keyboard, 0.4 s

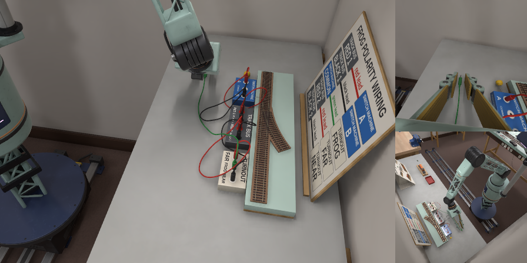R 30 686 951, 12 68 72, 99 -1 -16, 24. Base. Camera 1595, 0 73 69, 100 0 0

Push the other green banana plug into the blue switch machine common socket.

> f21 j1 x6
